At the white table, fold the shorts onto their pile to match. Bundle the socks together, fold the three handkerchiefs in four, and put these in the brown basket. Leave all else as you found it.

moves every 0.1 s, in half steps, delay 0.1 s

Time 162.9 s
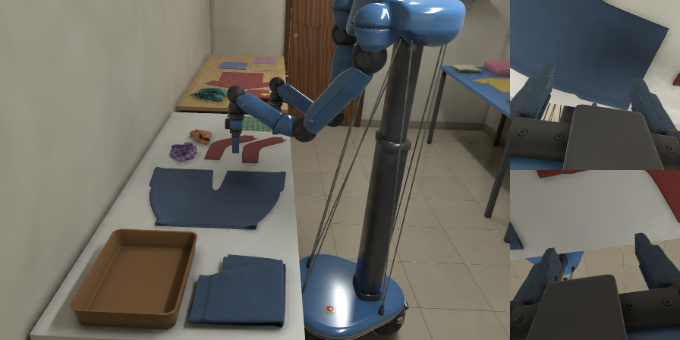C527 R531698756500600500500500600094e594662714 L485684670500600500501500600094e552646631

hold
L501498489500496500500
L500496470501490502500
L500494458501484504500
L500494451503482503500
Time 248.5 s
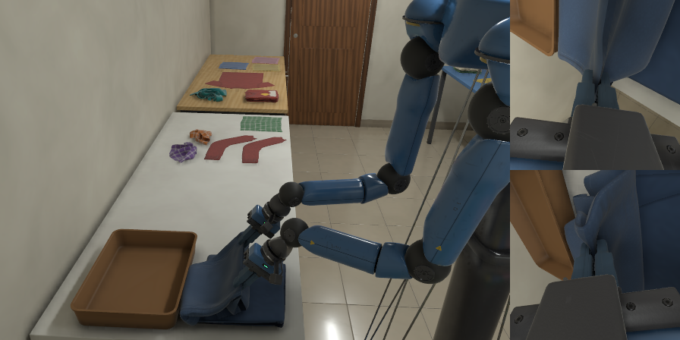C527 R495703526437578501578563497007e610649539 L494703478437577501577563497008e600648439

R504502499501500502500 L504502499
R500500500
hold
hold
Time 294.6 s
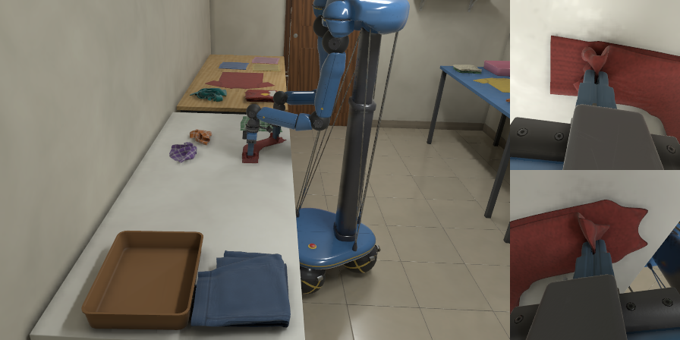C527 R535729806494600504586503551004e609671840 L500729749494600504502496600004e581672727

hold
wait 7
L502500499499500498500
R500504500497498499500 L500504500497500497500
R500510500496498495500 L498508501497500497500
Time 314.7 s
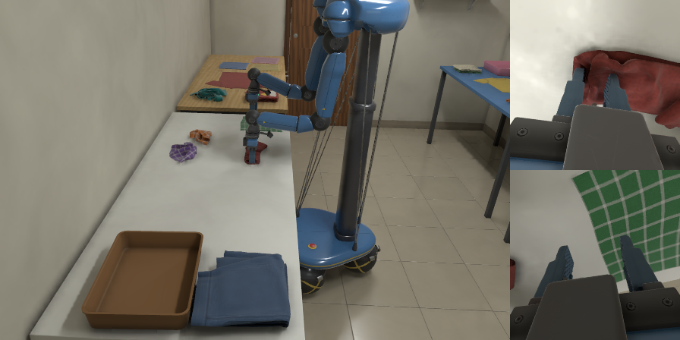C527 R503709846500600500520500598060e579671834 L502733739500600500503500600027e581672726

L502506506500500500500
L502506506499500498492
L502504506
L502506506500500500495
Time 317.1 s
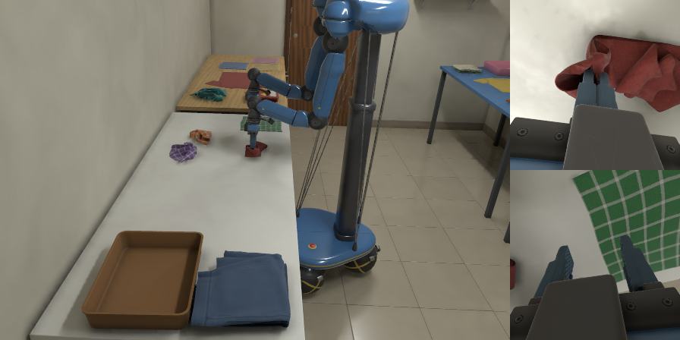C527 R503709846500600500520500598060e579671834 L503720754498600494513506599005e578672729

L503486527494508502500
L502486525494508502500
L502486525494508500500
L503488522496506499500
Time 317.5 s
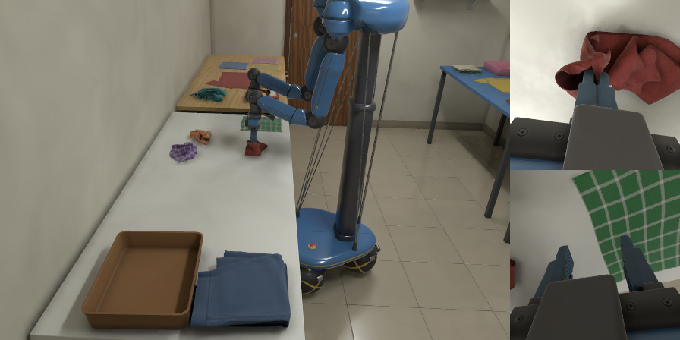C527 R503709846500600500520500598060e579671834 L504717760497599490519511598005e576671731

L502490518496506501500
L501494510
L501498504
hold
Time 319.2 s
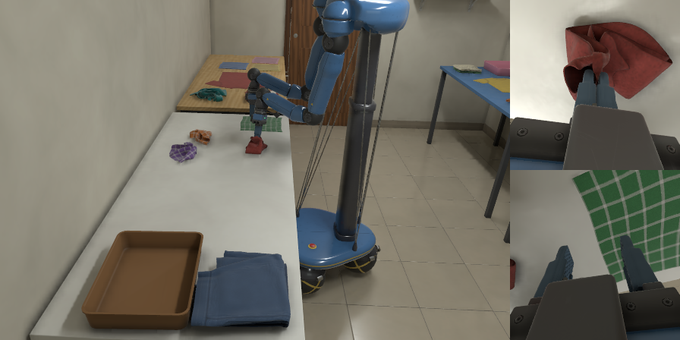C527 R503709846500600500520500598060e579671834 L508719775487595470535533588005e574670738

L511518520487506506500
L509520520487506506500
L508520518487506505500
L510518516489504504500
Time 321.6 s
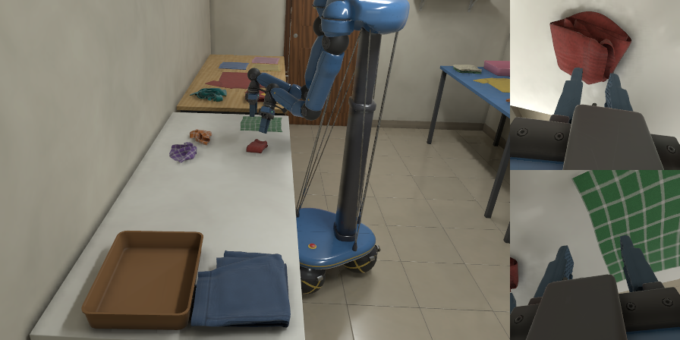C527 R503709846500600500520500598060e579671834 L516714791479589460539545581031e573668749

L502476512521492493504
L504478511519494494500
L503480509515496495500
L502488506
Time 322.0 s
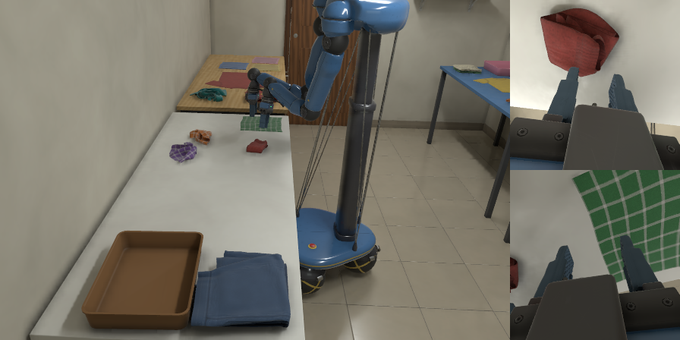C527 R503709846500600500520500598060e579671834 L517708794486595474536530589040e572668747

L501496502502498499500
hold
hold
B499499500
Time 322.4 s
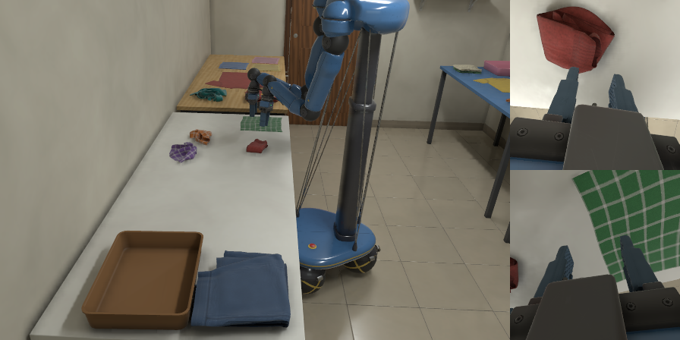C527 R503709846500600500520500598060e579671834 L517707795488597477535526590040e572668747

B498495500
B495488500
B493481501
B490475501
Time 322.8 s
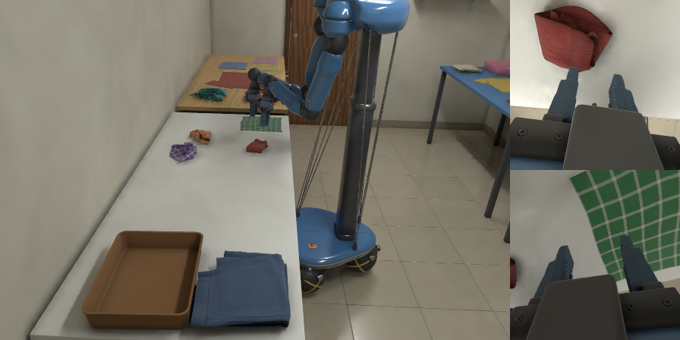C527 R504709848500600500520500598060e580671837 L518707796488597477535526590040e573668749

B488470501
L501498504 B486465501
B485462501
B484460501
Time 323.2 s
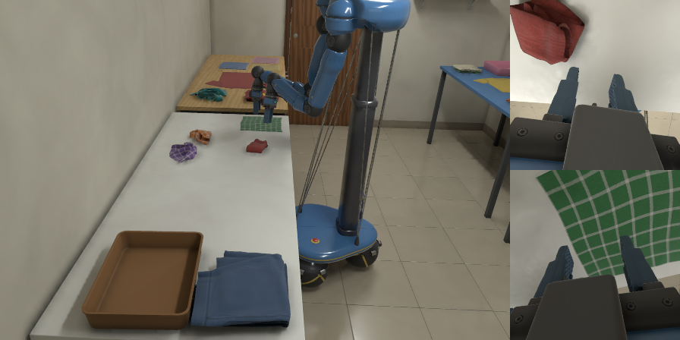C527 R509709861500600500519500598060e586671849 L523707809488597477535526590040e579668762

B484457501
B483456501
B482455501
L501500502 B482456502
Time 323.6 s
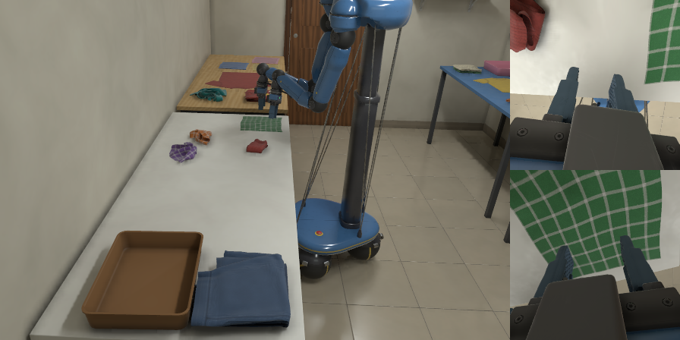C527 R517709879500600500519500598060e593671868 L531707828488597477534526590040e587668780

B483457502
B484460501
B486463501
B487467501
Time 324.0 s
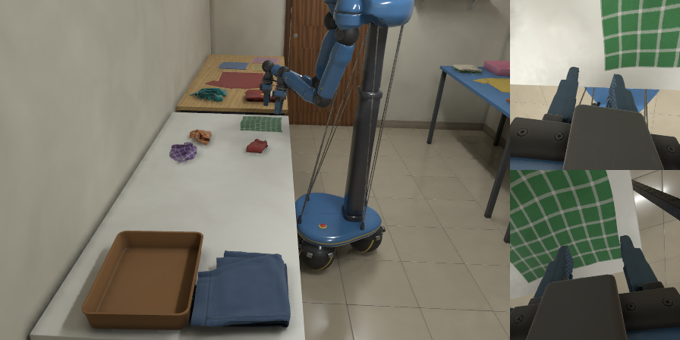C527 R525709898500600500518500598060e601671887 L539707847488596477534526590040e595668799

B489471501
B491477500
B493483500
B495489500
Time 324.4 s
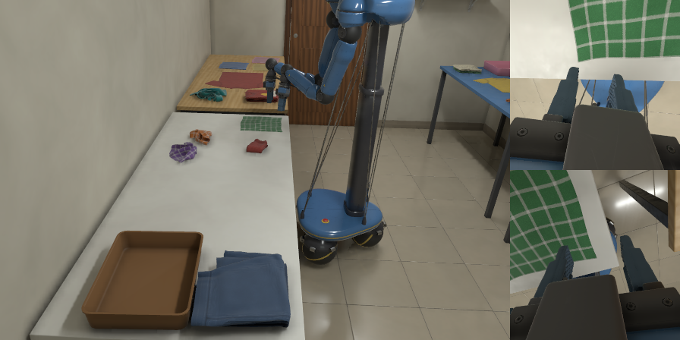C527 R530709911500600500518500598060e606671899 L544707860488596476534526590040e600668812

hold
hold
hold
hold
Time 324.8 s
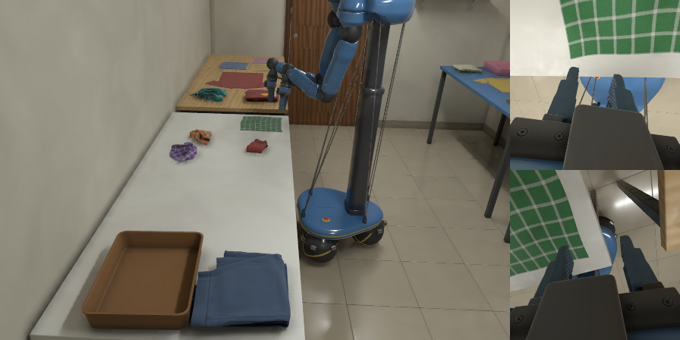C527 R531709913500600500518500598060e608671902 L546707862488596476534526590040e601668815

hold
hold
hold
hold
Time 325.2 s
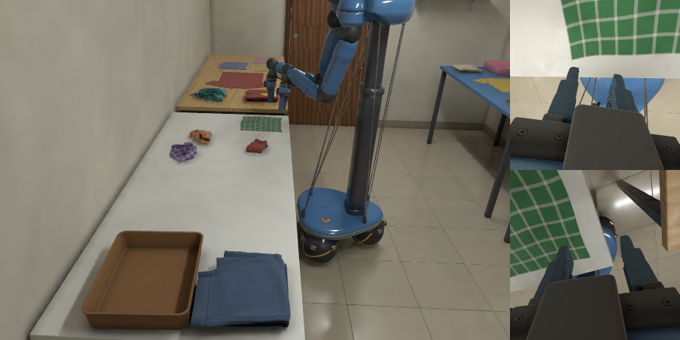C527 R531709913500600500518500598060e607671902 L546707862488596477534526590040e601668815

hold
R498502494500492500500 L494502496501506497500
R496504493500482500497 L489504493501514497500
R496504493500478500500 L487506492501516497500
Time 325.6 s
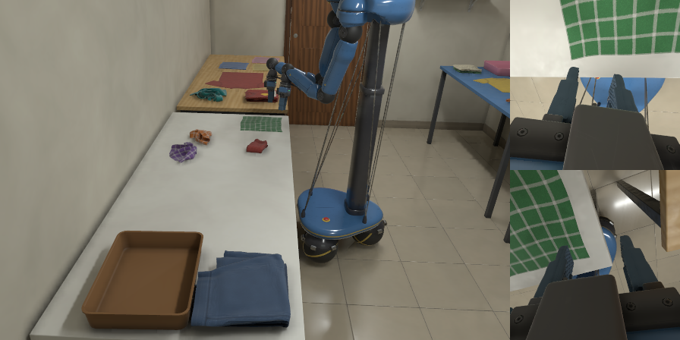C527 R531709913500600500516500599060e608671902 L545707862488597477535526590040e601668815

R496504493500478500500 L487506494501516497500
R496504493500478500500 L487506492501516497500
R496504493500478500500 L487506492503518497500
R495504491500476500500 L487506492502520495500
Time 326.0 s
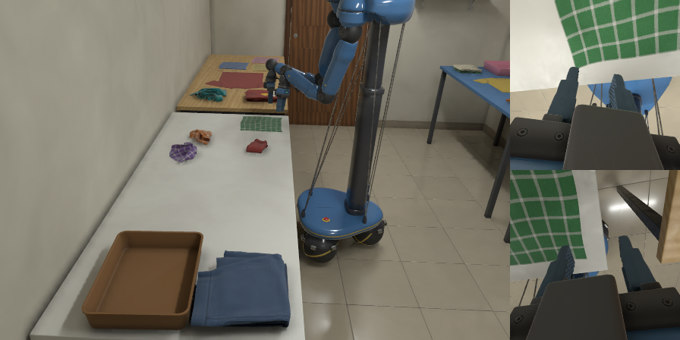C527 R530711911500600500499500600057e607671902 L542709860488597480547524585040e601668813

R494506489500474500500 L484506491501520496500
R495506491500472500500 L484506491501520497500
R495506491500472500496 L484508491503520497500
R494506489500472500500 L483508489502522495500
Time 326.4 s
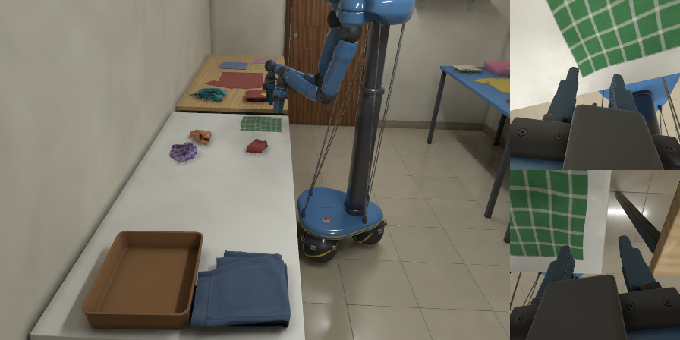C527 R529712909500600500479500598057e606671902 L539710858488598483560521577040e601668812

R494506489500470500495 L483508489502522495500
R494506489500468500500 L482508489503524497500
R492506488500466500500 L482508489502524495500
R492506488500466500500 L481508487502524495500
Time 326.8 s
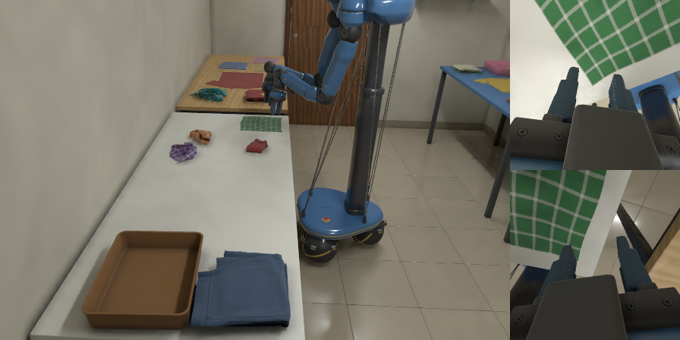C527 R527713907500600500457500590052e605671901 L535712856489599487573517566040e600669810

R492508488500468500497 L479508488503526497500
R494508487500466500500 L481510487502526495500
R494506487500466500500 L481510487502524495500
R494506489500468500500 L481508487502524495500
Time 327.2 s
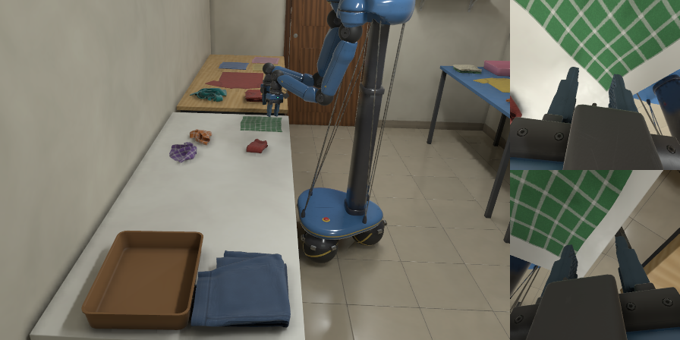C527 R525715904500600500435500576049e604671901 L531714853491599491585512550040e598668809

R494508489498468501500 L482506489502524495500
R494508489498468501500 L482508489501524497500
R492506490500468500496 L482508489501524497500
R492506490500470500500 L483508489502522495500
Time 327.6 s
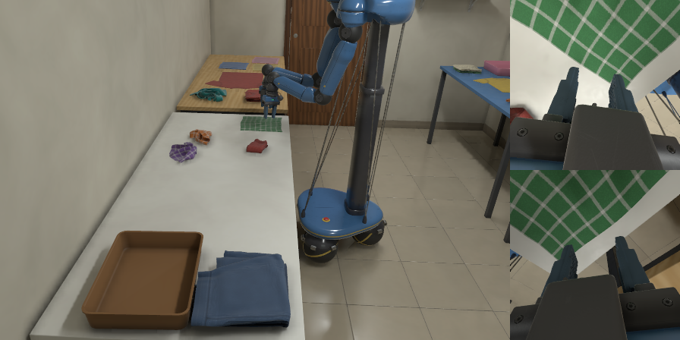C527 R524717902500600500418500557049e603671901 L526716850493600494594509534040e596668809

R494506489500472500500 L483506489502520495500
R494504489500472500500 L484506491503520497500
R495504491500474500500 L486506490501520497500
R495504491500476500500 L487506492501520497500
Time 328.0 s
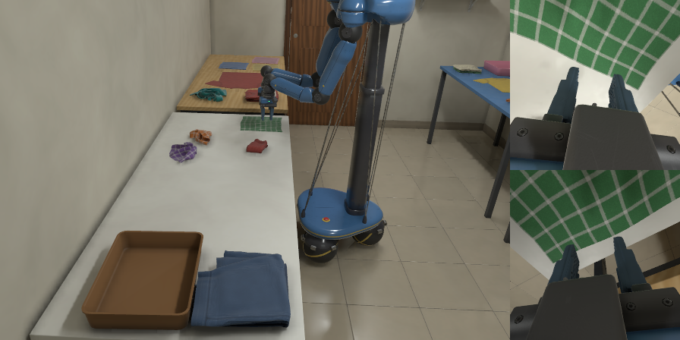C527 R523718899500600500407500537045e601670900 L522718848496600498598505518040e593667808

R495506491501476502500 L487506492501518497503
R496506493501478502497 L489506491501516496500
R497504492500478500500 L489506491502516495500
R496504493500478500500 L489504491503516497500
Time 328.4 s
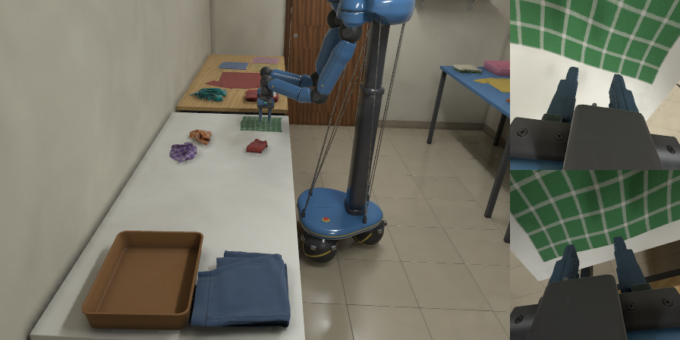C527 R521720898500600500402500520045e601670900 L520719846498600499600502504043e591666808

R496504493500482500500 L489504493501514497500
R499502496500490500500 L494502496
L499500498500502500500
hold
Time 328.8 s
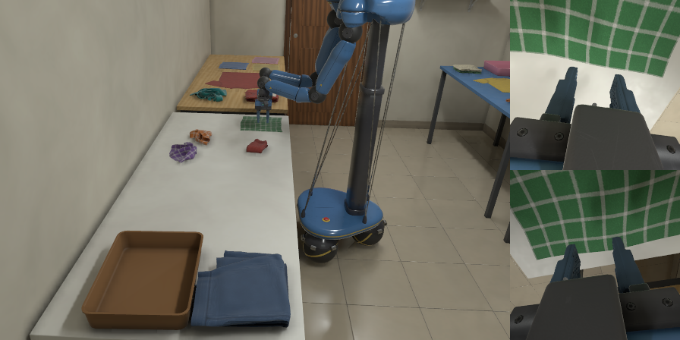C527 R521720896500600500400500507042e600670899 L517720845500600500600500494043e588666808

R500498500
hold
hold
hold
R499510503 L497510503
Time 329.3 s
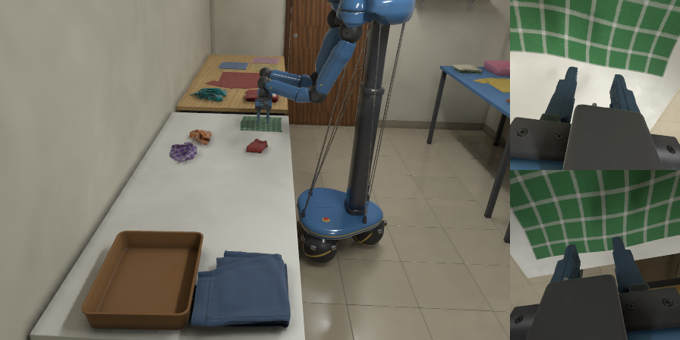C527 R521720896500600500400500506042e600670899 L517720845500600500600500494043e589666808

R496522506500498500500 L496522508500500500497
R492530509 L495530510
R491534511500498500497 L493534511
R492538513500500500497 L493536511
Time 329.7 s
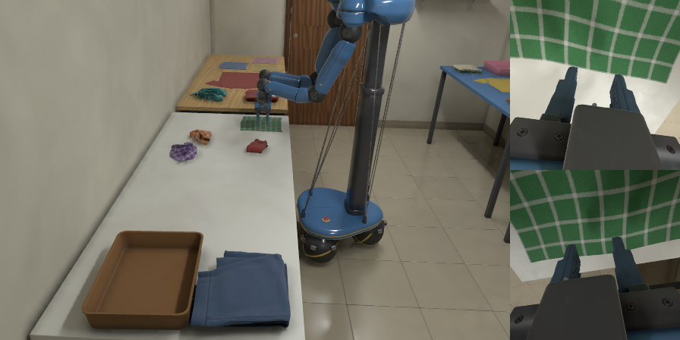C527 R520725897500600500400500506042e599670900 L517725846500600500600500494043e587665809

R491536511500500500500 L493536511
R494530508500498500500 L494532508
R496524506 L496524508
R497514503 L499512504
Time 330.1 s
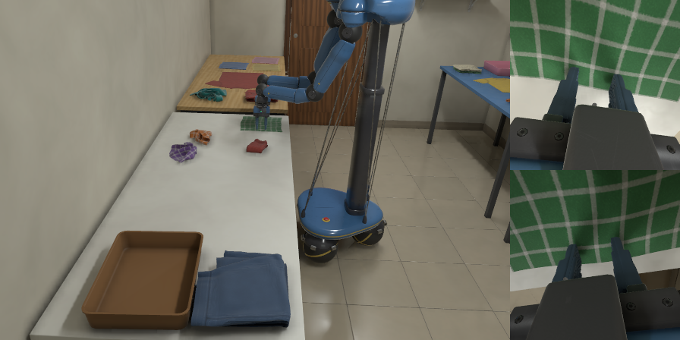C527 R518732900501600500400501505039e597669900 L515733848501600500600499494040e585664811

L500504500
R503504501500500500496 L501504497500500500495
hold
hold
